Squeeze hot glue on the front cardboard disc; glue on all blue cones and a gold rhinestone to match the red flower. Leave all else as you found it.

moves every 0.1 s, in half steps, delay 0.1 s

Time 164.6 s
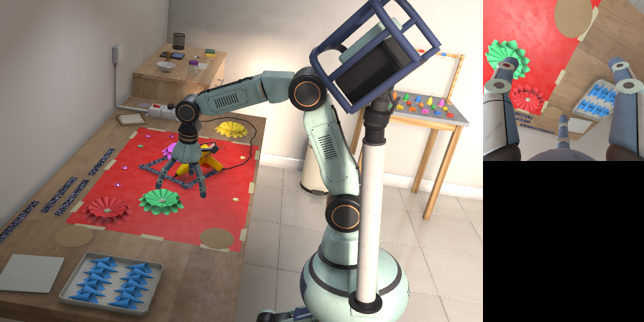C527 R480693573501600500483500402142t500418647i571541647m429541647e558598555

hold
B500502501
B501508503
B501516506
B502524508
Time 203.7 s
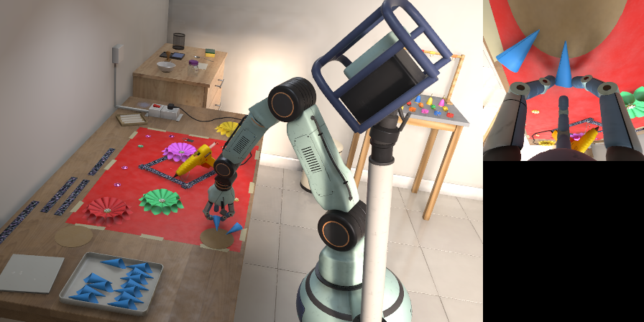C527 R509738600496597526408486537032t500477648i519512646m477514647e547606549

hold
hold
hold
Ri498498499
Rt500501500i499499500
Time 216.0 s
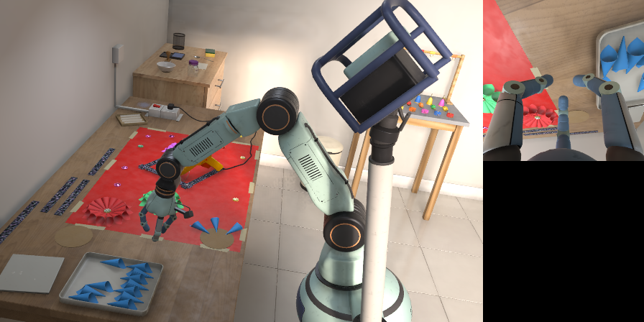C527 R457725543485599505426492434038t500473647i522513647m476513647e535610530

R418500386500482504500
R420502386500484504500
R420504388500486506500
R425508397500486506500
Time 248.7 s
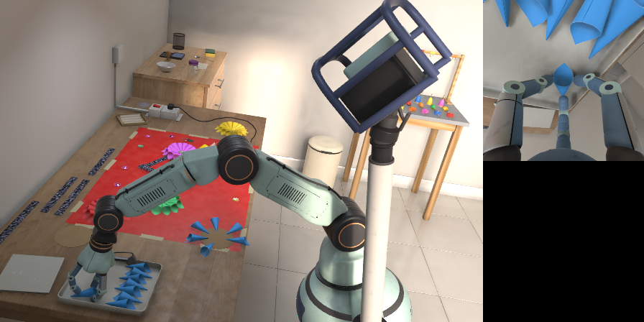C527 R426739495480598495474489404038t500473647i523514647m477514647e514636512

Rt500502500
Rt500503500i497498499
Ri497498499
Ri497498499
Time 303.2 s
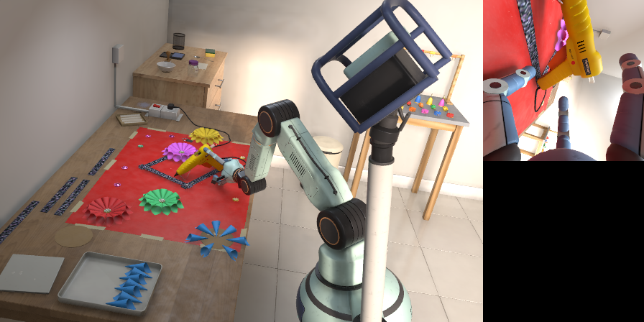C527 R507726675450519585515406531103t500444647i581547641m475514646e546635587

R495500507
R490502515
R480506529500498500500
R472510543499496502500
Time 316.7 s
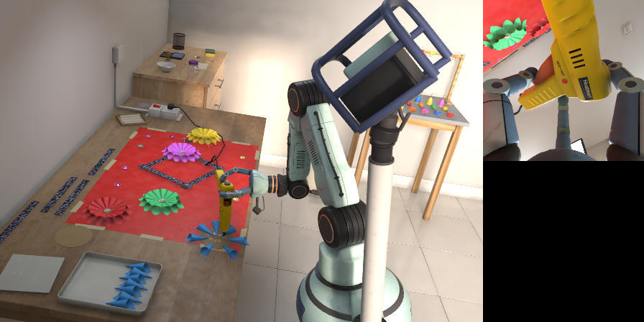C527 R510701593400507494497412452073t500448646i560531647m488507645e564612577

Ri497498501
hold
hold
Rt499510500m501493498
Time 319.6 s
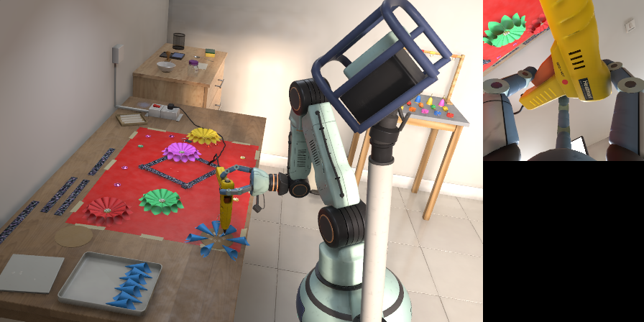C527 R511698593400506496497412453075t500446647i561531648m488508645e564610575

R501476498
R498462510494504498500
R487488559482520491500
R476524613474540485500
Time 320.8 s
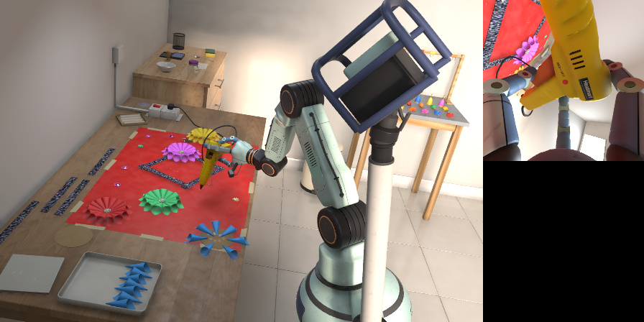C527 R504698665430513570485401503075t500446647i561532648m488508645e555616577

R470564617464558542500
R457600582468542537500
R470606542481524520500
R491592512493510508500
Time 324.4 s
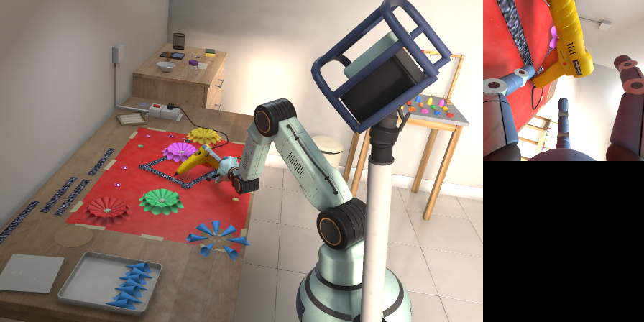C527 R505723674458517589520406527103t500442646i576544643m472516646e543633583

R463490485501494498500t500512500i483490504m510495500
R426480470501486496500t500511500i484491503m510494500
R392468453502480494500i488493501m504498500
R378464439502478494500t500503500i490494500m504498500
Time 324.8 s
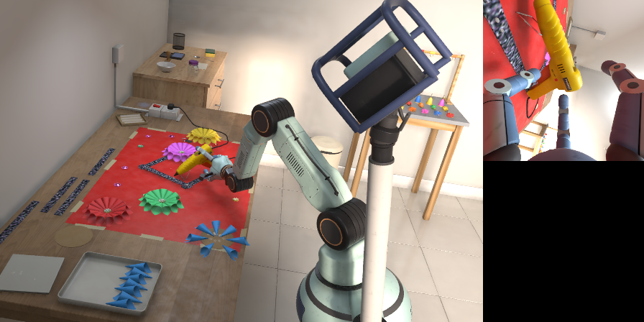C527 R490719667450517585515405528076t500453646i560534647m481511647e539631578

R372458427503476493500t500510500i490494500
R380452424504474484500t500511500i490494500
R433454441507478460500t500512500i490494500
R495464459508484436500t500512500i489494500
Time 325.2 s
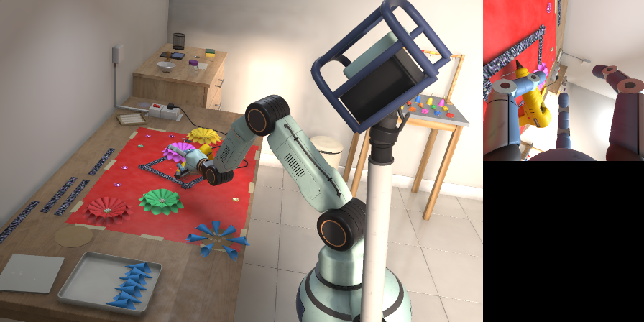C527 R467710652440524576494403526058t500464646i548527647m483510647e536623566

R543492457503484422500t500512500i490494500
R570520442493484420500t500512500i490494500
R576520412474482436500t500505500i490494500
R574506385456484453500t500505500i489494500
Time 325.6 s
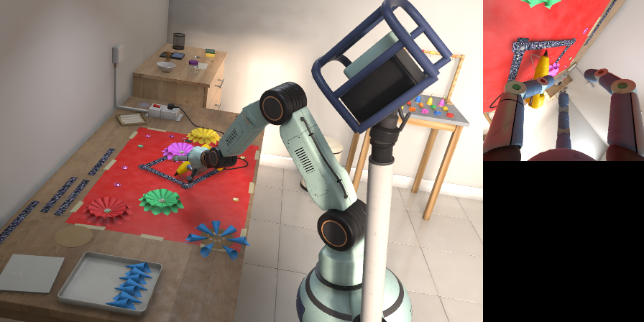C527 R480712638452558566442423526040t500477647i536521647m483510647e547608554

R572490374451486466500t500503500i489494500
R570486368448488473500i489494500
R577514371446494472500i489494500
R577548382446498472500i495497500m501499500
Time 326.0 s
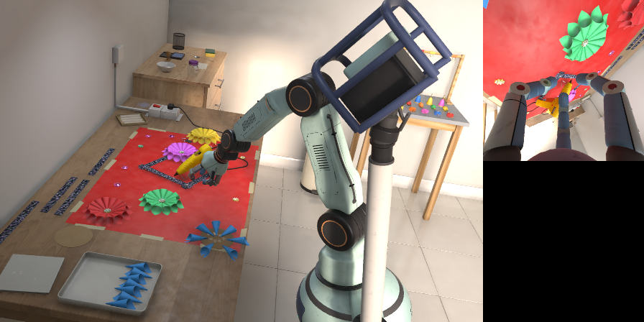C527 R496712609464587535425451544029t500480647i524514647m483510647e560596541

R570568388441510474500t500504499i497498498m505497498
R555570395440520483500t500501500i496498500m499500500
R538556416453520488500t500502499i496498499m502498499
R522536444466516493500t500504498i493496498m505497498
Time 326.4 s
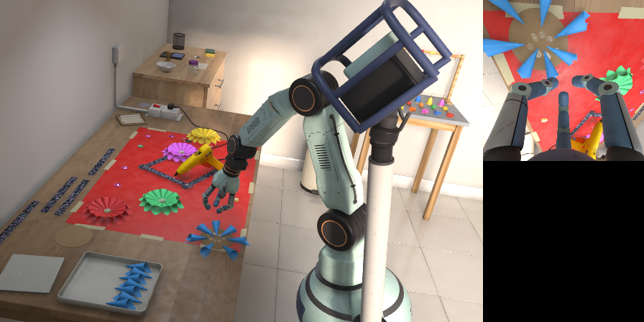C527 R508725585478598501425483564023t500482646i519511646m485509646e559597542

R511518472t500498501i498499501m498501501
Ri500500501
R502502501498500499500
Rt500499500
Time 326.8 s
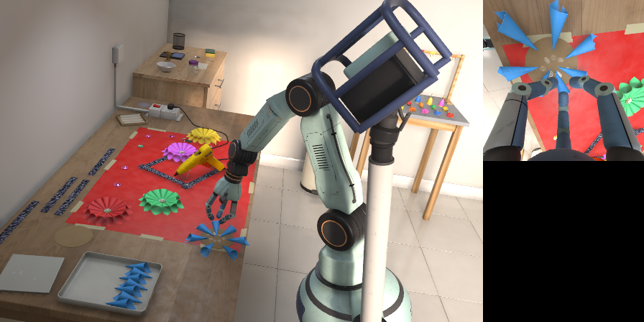C527 R509727581479598494427489568023t500480647i517510647m484509647e558598543

hold
hold
R464514477
R428526454
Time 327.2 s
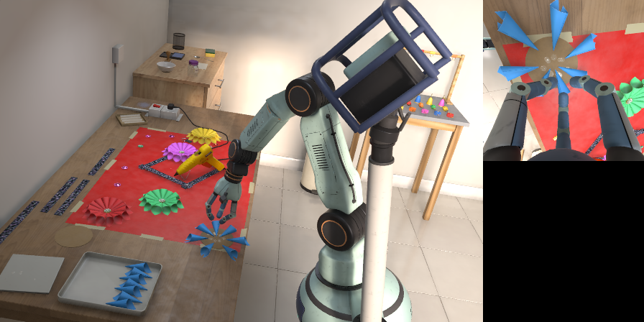C527 R507728580479598494427489568023t500481646i517510647m483510647e556599544

R412538446501500498500
R419542449
R452536468
R488526491
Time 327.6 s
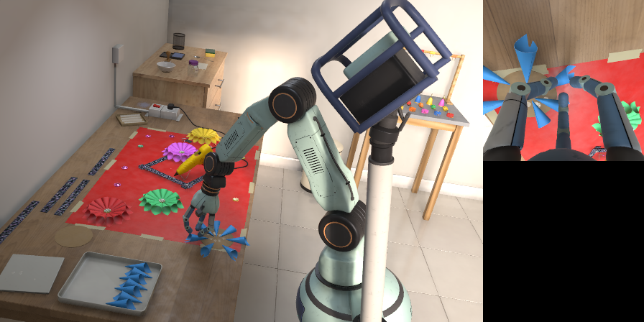C527 R491737570481598494427490568023t500481646i517510647m483510647e546605544

R506520502
R509514504
R516508504
R523502507
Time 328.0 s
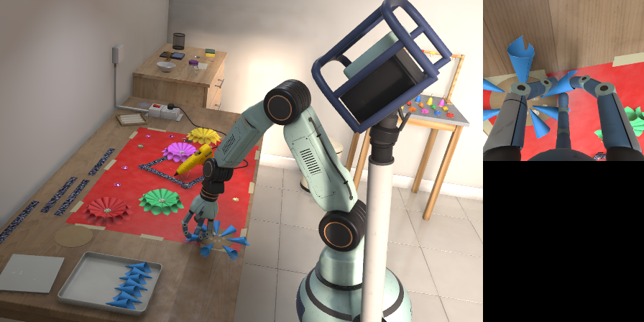C527 R493740571480598494427489568023t500481646i517510647m483510647e544606545

R527500509
R525500508500502500500
R517500505
R510498502
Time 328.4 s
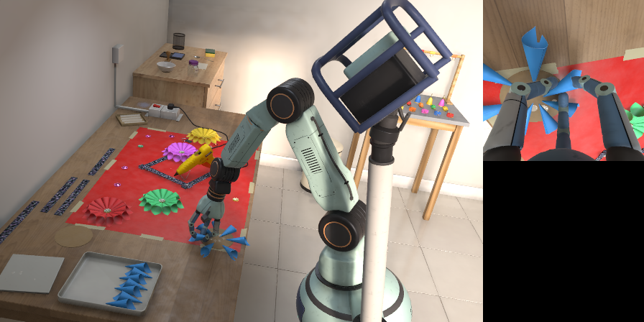C527 R498740572480598494428489569023t500481646i517510647m483510647e546605546

R502486501
R498476495500492500500
R506478470501454498500
R517486442501414496500
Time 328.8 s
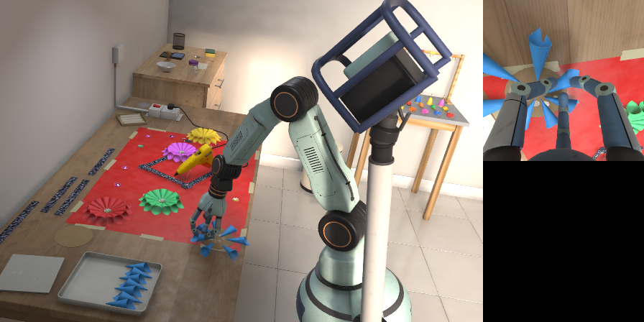C527 R499736569482598492418489557023t500481646i517510647m483510647e549603543

R521496431499398497500
R519504436498402499500
R512514460497438501500
R506520490498480499500
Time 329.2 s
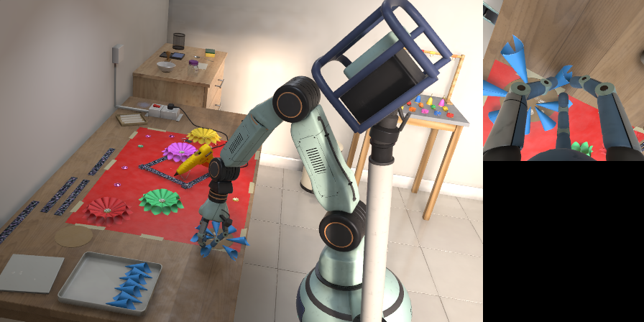C527 R503737556491598482401490496023t500481646i517510647m483510647e548602541

R504518506
R504514510
R507510516500498500500
R508504523500492500500
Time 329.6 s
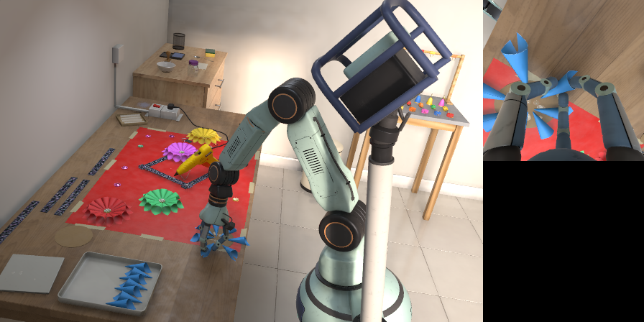C527 R504740558492598482401490493023t500481646i517510647m483510647e546604543

R509500527500490500500
R509500527500492500500
R507500520500494500500
R504498510500496500500
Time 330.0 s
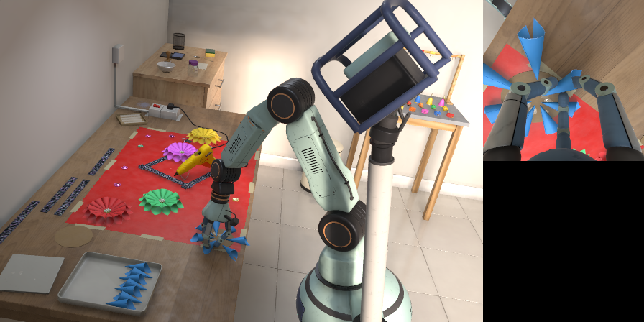C527 R506740564493598481401490487023t500481646i517510647m483510647e546605546

R501486503
R499476497
R499482497
hold
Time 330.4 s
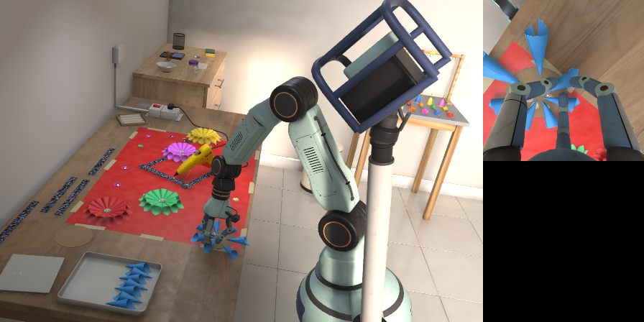C527 R506737564493598481401490486023t500481646i517510647m483510647e549603544

hold
hold
R522494489503464499500
R543490478504426500500
R551492475503412499500
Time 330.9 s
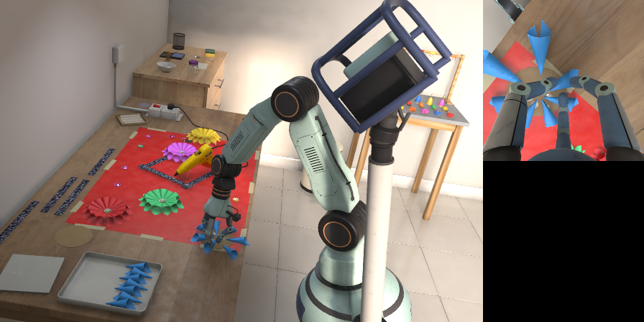C527 R509736562497598481406491468023t500481646i517510647m483510647e550602543

R551498475501414498500
R548502476499416497500
R546506477496420499500
R527514487496450499500
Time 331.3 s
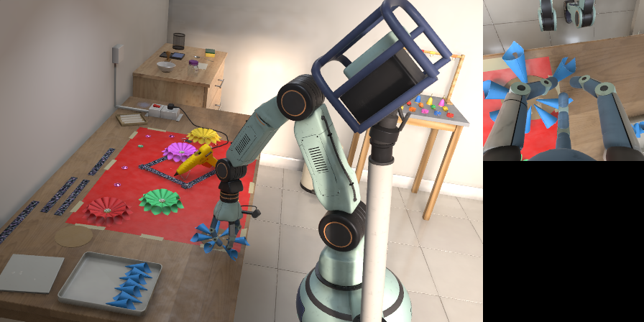C527 R521735557509598483445491417023t500481646i517510647m483510647e552600540

R507520499
R498520506
R494516509
R490510515500504500500
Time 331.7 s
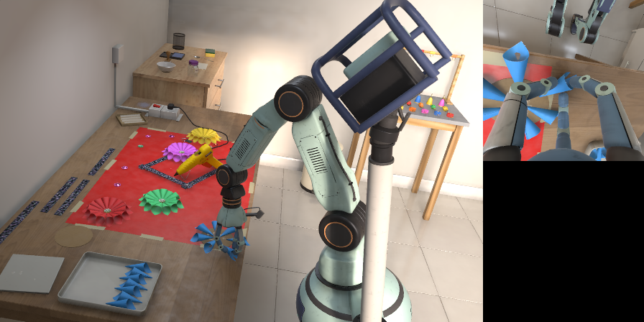C527 R523739556512598483457490410023t500481646i517510647m483510647e549602542

R487502521500506500500
R487500523500506500500
R485500522500506500500
R485500522500508500500
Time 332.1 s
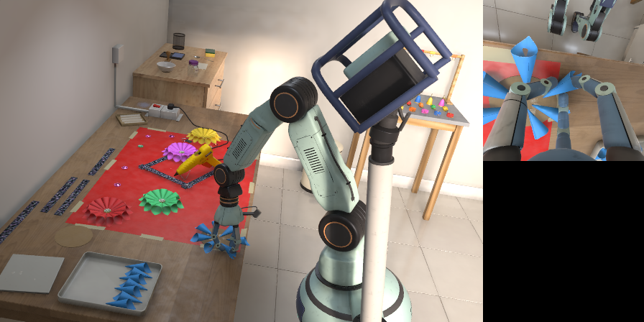C527 R520740561512598482454489412023t500481646i517510647m483510647e547604544

R487500523502508501500
R491500516
R494498509500502500500
R497486501
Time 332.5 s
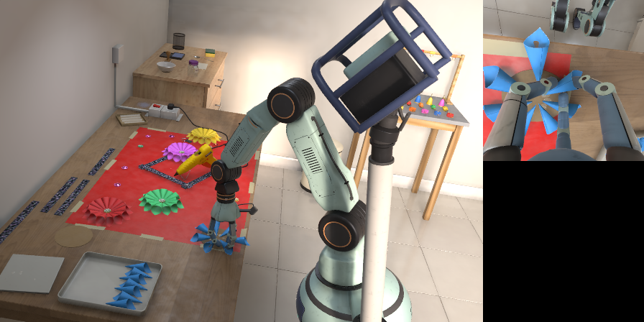C527 R517740565511598482450490414023t500481646i517510647m483510647e546605546

R505476498500494500500
R521478506502466501500
R534486518504436501500
R540492524502420501500
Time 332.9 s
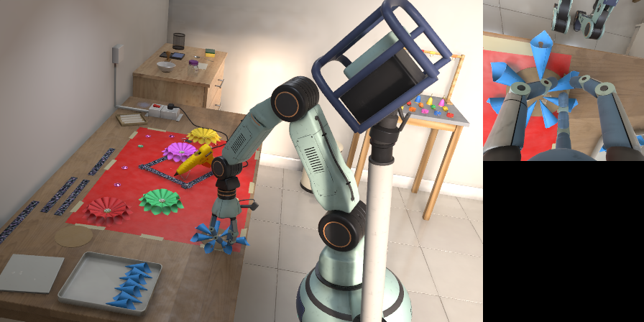C527 R520736566513598485466490407023t500481646i517510647m483510647e550602544

R542496525500418500500
R542502525501420498500
R538506524500426496500
R523514513500454496500
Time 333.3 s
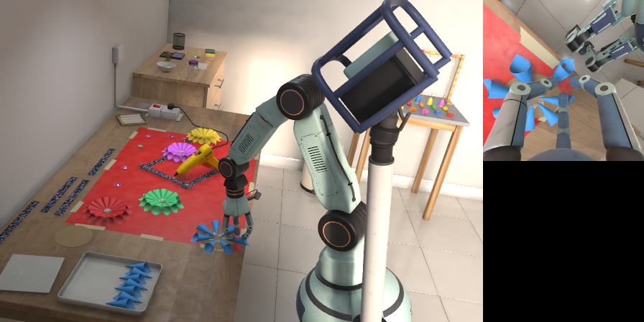C527 R530736572519598495526490404023t500481646i517510647m483510647e552601543

R504520506501484498500
R494520500
R489516500
R482508502
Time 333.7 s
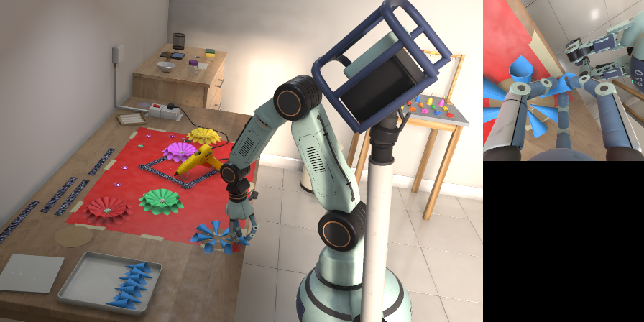C527 R531739573521598498538489408023t500481646i517510647m483510647e549603545

R475502503500504500500
R473500502
R475500503500504500500
R481500503
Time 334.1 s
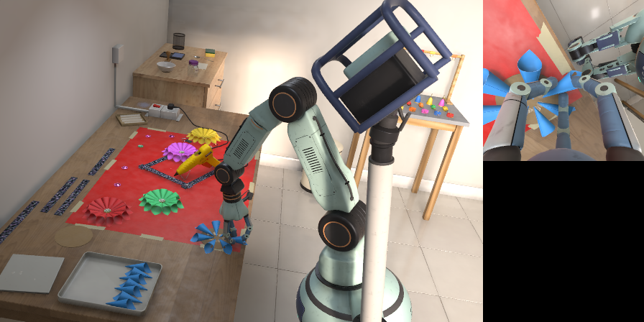C527 R525740574521598497537489408023t500481646i517510647m483510647e547605546

R488498502
R498486499
R504476500
R504482500
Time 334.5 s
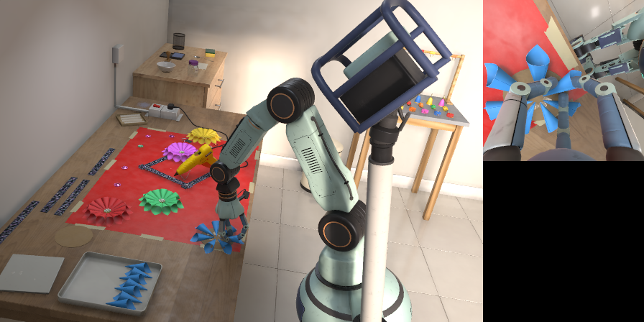C527 R524738574521598497536489407023t500481646i517510647m483510647e548604545

hold
hold
hold
R500490500t500505500i496497500m505497500
